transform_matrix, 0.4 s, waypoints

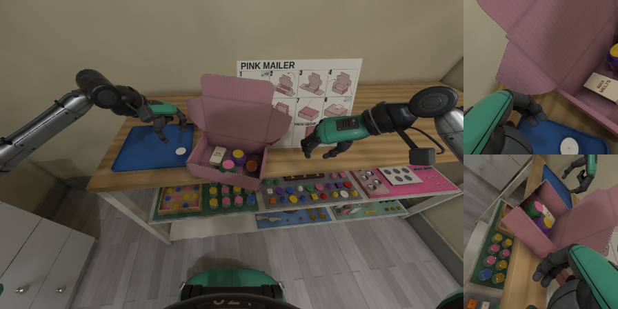R 434 -247 107, 20 -5 -98, 25 97 0, 31, tips 15 24 124, 24 70 126, 7 70 126, -10 40 66, -22 39 60. L 521 188 109, 7 2 -100, -82 57 -4, 51, tips 15 -14 124, 24 -80 125, 6 -80 125, -10 -40 66, -21 -39 59. Base. Head 0 41. Camera 139 0 440, 66 0 -75, 0 -100 0
right matrix: -0.948 0.246 0.202 0.434 0.240 0.969 -0.051 -0.247 -0.208 0.000 -0.978 0.107; gripper: 0.031; thumb: 0.015 0.024 0.124; index: 0.024 0.070 0.126; middle: 0.007 0.070 0.126; ring: -0.010 0.040 0.066; little: -0.022 0.039 0.060
left matrix: -0.565 -0.823 0.065 0.521 -0.824 0.567 0.017 0.188 -0.051 -0.044 -0.998 0.109; gripper: 0.051; thumb: 0.015 -0.014 0.124; index: 0.024 -0.080 0.125; middle: 0.006 -0.080 0.125; ring: -0.010 -0.040 0.066; little: -0.021 -0.039 0.059
base: 0.000 0.000 0.000
head: 0.001 0.719

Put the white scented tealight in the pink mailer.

right gripper: 0.032; index: 0.024 0.071 0.126; little: -0.021 0.039 0.059
left matrix: -0.211 -0.977 0.014 0.527 -0.977 0.211 0.006 0.188 -0.008 -0.012 -1.000 0.081; gripper: 0.056; thumb: 0.015 -0.012 0.124; index: 0.024 -0.081 0.125; middle: 0.006 -0.082 0.125
head: -0.002 0.719
